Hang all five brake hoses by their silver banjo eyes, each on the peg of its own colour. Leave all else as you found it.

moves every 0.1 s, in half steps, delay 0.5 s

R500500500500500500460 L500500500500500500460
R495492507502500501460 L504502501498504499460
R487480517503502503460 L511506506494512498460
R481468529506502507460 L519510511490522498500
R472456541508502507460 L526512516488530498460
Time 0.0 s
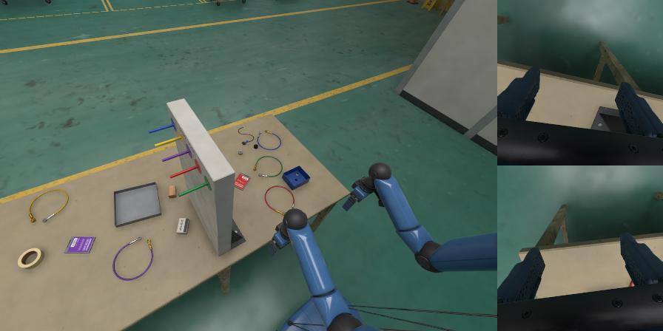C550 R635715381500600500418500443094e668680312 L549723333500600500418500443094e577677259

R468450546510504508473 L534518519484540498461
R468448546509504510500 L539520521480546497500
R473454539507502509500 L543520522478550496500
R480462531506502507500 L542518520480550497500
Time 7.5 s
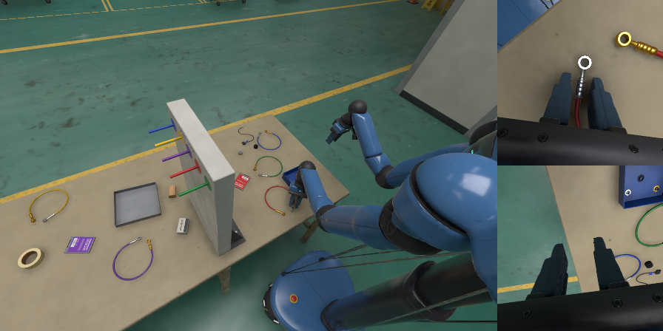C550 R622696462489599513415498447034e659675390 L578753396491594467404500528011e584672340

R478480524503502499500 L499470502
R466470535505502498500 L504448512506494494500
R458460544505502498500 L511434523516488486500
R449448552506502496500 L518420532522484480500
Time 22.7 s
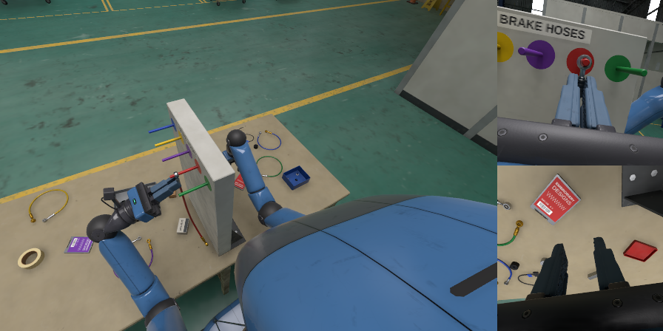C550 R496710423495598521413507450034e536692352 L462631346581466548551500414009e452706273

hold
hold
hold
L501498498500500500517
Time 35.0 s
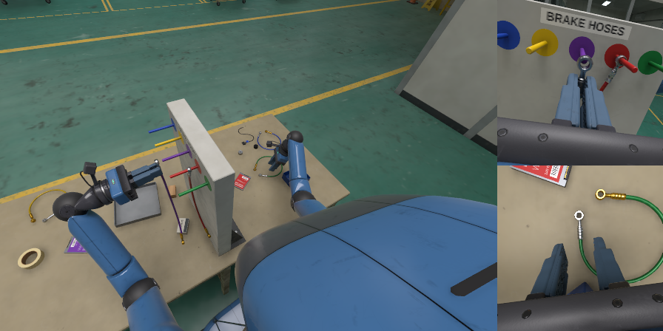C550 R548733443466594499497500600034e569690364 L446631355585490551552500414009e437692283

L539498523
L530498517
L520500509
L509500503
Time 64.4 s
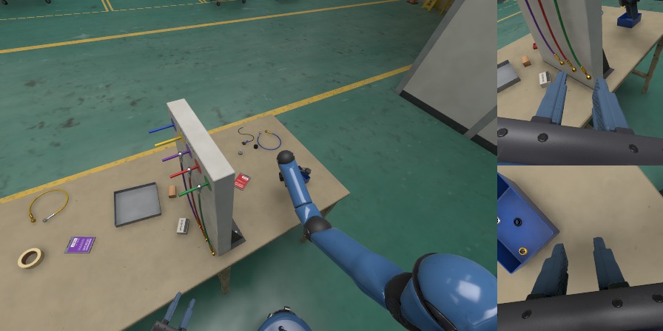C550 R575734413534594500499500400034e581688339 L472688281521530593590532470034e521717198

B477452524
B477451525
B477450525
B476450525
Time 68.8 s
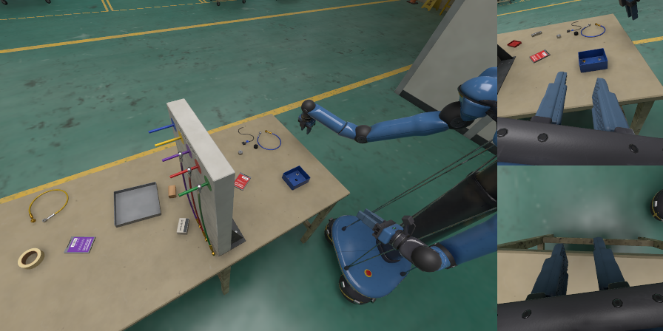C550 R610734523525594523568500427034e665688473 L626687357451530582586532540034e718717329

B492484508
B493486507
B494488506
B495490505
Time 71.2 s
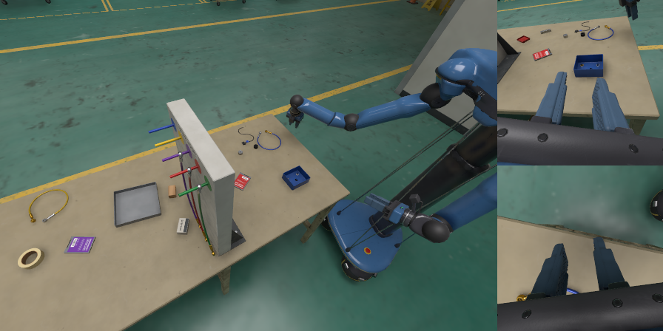C550 R586734533519594528582500443034e648688495 L636687374435530570576532557034e731717367

B506453544
B505460538
B504468530
B503478520
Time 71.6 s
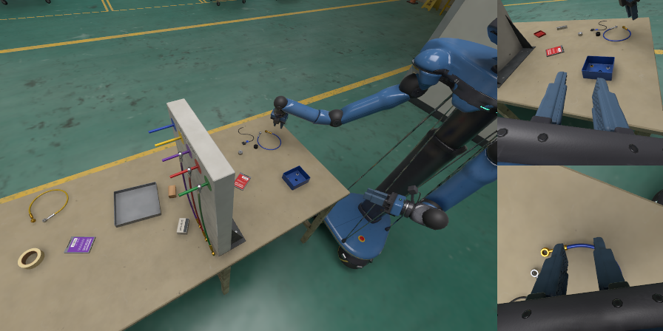C550 R560734528514594530590500457034e628688501 L636687379424530558565532569034e731717388

B501489510
hold
hold
hold
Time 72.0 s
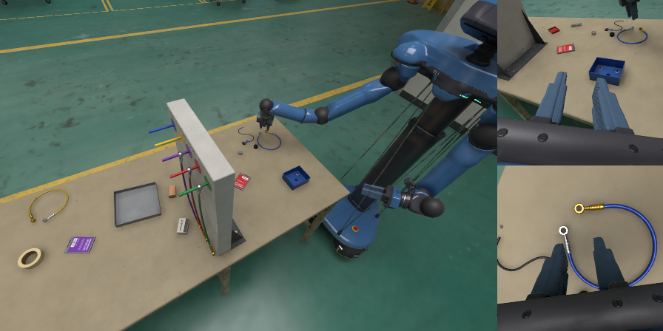C550 R540734521510594532595500469034e612688503 L634687384418530548556532576034e728717403

hold
hold
R499512508
R501522515500502500500
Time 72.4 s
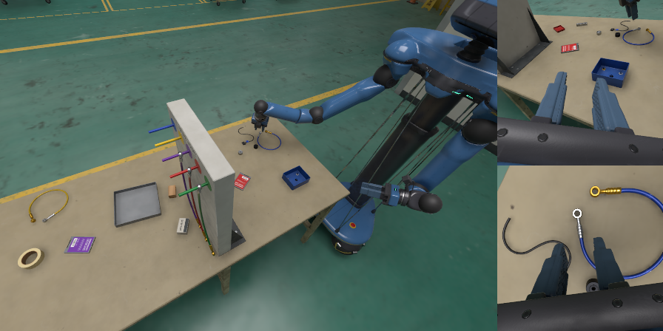C550 R536734519510594532596500472034e610688503 L634688384416530546554532578034e727717405

R503534520
R504544523500502500500
R503556520500502500500
R501560515500502500500
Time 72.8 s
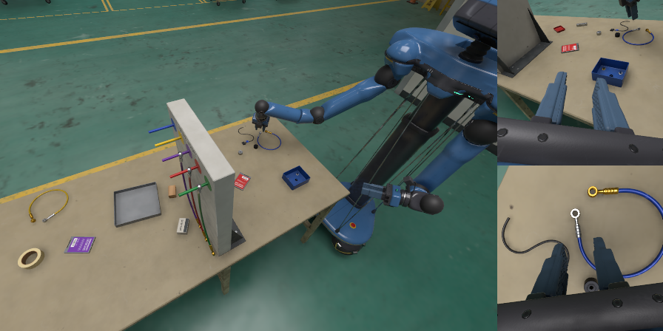C550 R536734519509594532596500472034e610688503 L634688384416530546554532578034e727717405

R501548509
R501530503
R500518500
R500510500
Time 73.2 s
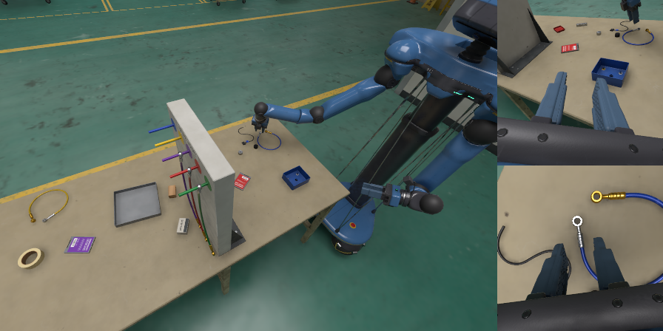C550 R537743524510594532595500470034e611689506 L635687384416530546554532578034e727717405

hold
hold
R500500500500500500466
hold
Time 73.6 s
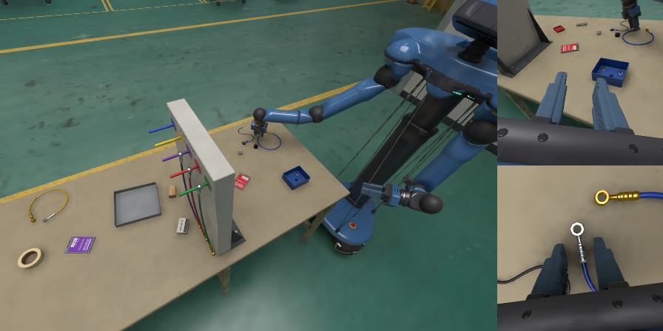C550 R537752525511594532595499470034e610688506 L634688384416530546554532578034e727717405

hold
hold
hold
hold
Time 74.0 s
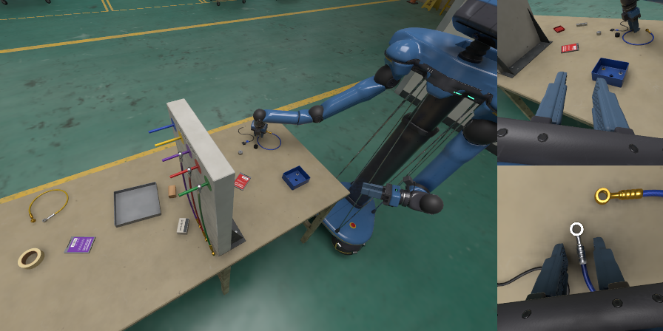C550 R537753525511594532595500470034e610688506 L634687384416530546554532578034e727717405

hold
hold
hold
hold
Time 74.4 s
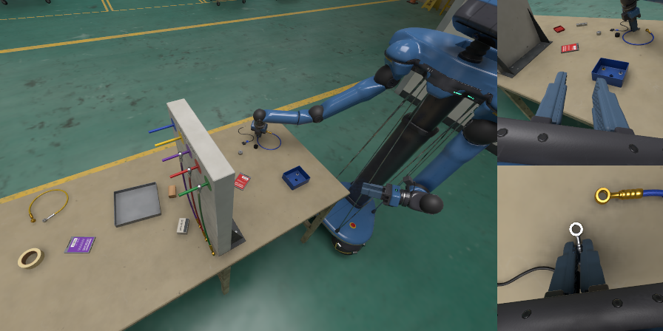C550 R537753525511594532595500470009e610688506 L634687384416530546554532578034e727717405

R501500498
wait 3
R500482500
R498464499499502502500
R488446498490508503500
R477432494482514504500
R464416489472520507500
R454406485463524508500
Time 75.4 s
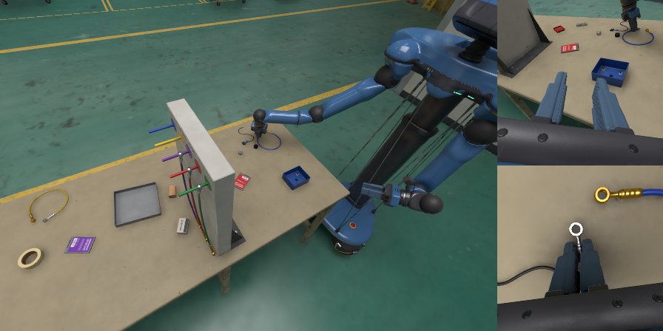C550 R537753525511594532595500470009e610689506 L634687384416530546554532578034e727717405

R449392482459528508500
R451382478457530508500
R453376472456530505500
R459374466456532503500
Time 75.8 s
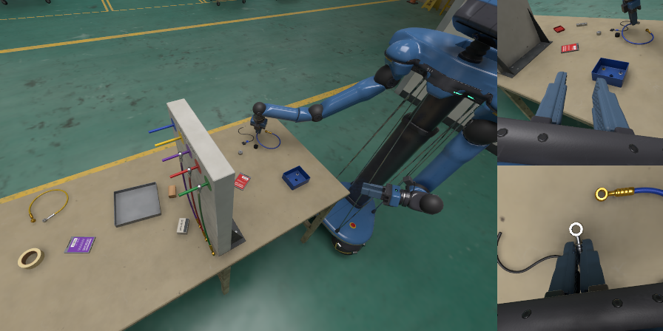C550 R533740524510597522593499463009e606684509 L634687384416530546554532578034e727717405

R466374458458532498500
R473374452458534493500
R479374441458536487500
R487378431456536480500
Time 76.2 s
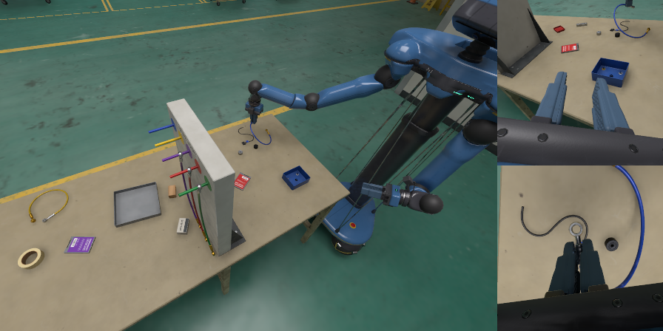C550 R522716519505599490583490445009e597668517 L634687384416530546554532578034e727717405

R496382422456536473500
R502390413457536465500
R506402407458536457500
R512412402460534451500
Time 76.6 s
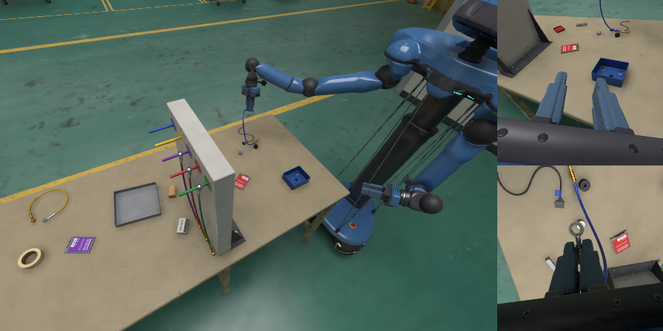C550 R515688510501591459566468432009e591650521 L634687384416530546554532578034e727717405

R519426401464530446500
R522438404466526441500
R526452405468522437500
R528460410470518436500
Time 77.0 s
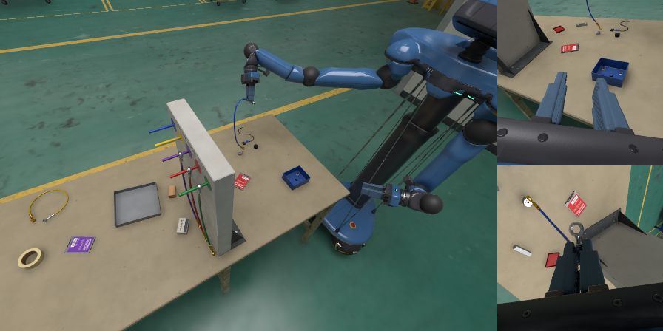C550 R514663492505573432536435433009e588639519 L634687384416530546554532578034e727717405

R533470416473514435500
R539478423473510433500
R543484428473508433500
R547486436476506432500
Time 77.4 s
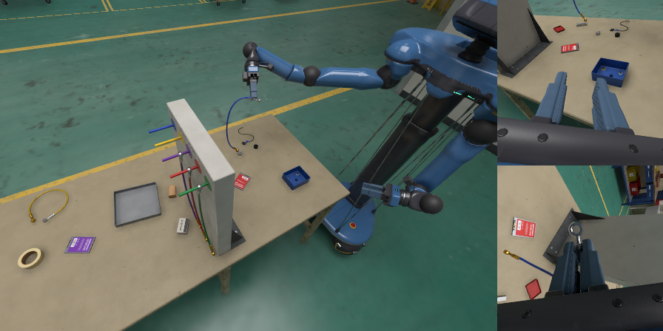C550 R519647471513549414489414450009e588641513 L634688384416530546554532578034e727717405

R550488444476502432500
R554490452473500433500
R553492460476500436500
R551494465479498441500
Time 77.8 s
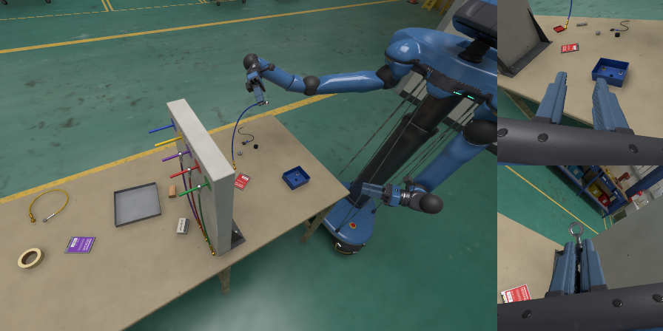C550 R526641452522521405443424470009e591655506 L634688384416530546554532578034e727717405

R544494471482498451500
R536494477485498458500
R528494482488498468500
R519496488491498478500
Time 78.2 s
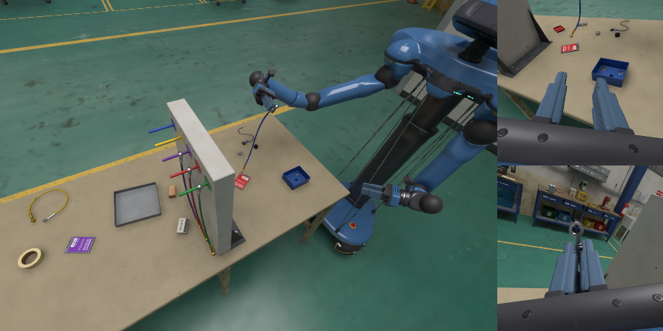C550 R537639441523492403411458482009e600674501 L634688384416530546554532578034e727717405

R514498492495500485500
R508500495497500490500
hold
R500498500498500499500
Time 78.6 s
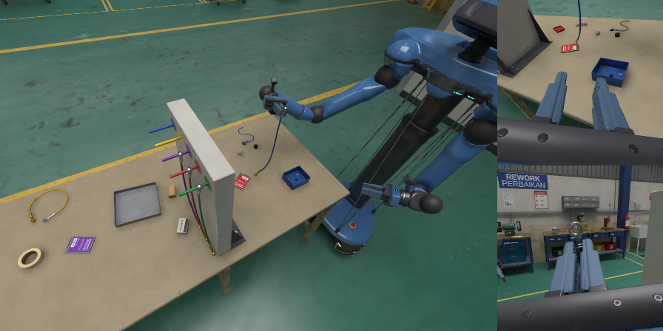C550 R546637434518472406402491484009e609687498 L634687384416530546554532578034e727717405

hold
hold
hold
hold
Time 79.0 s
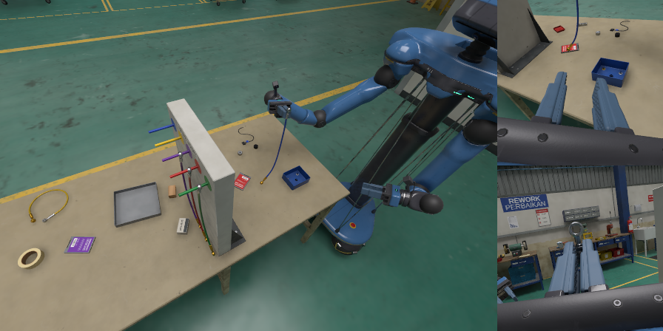C550 R549637433515467407401500484009e612690497 L634687384416530546554532578034e727717405

B499500501
B498498502
B497495503
B496492505
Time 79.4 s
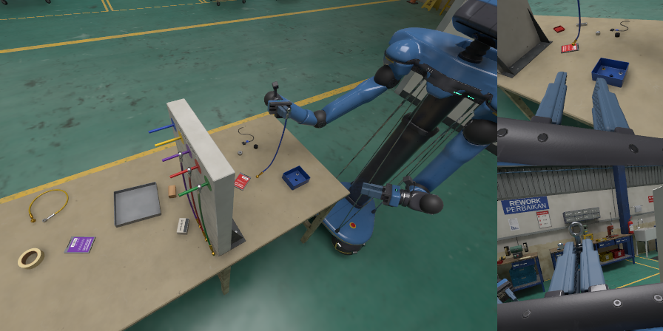C550 R549637433515466407401500484009e612690497 L634688384416530546554532578034e727717405

B495490506
B493488507
B491486509
B490483511
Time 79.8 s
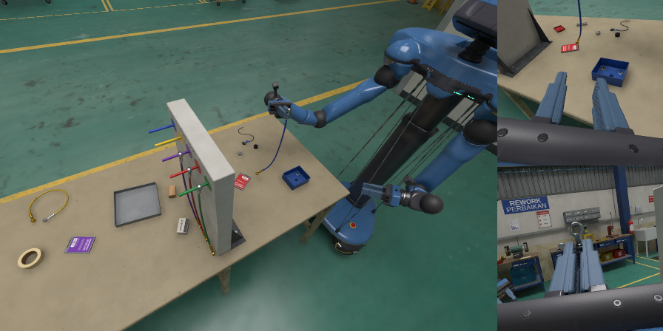C550 R549637433516467407401500483009e612690498 L635688384416530545554532578034e728717406

B489481512
B488479513
B487477515
B486474516
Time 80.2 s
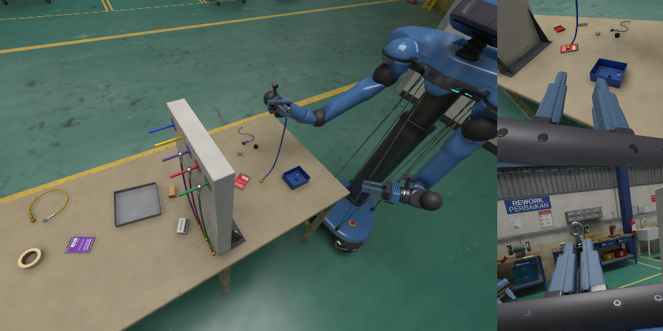C550 R549637435517466407402500481009e611690501 L636688388415530544552532579034e729717412

B484473517
B483471519
B482469520
B481466521
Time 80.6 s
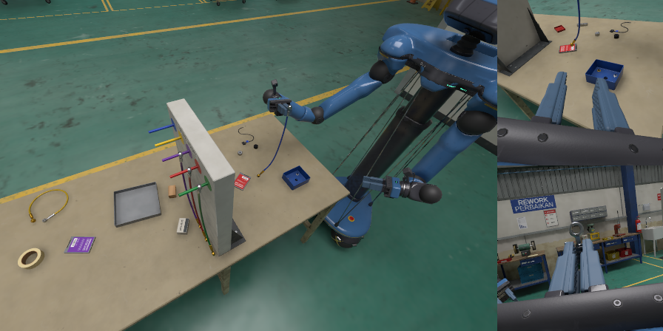C550 R550637438521466408403500478009e609690507 L639688395414530540549532581034e730717423

B481465522
B480463523
B478462524
B477460525
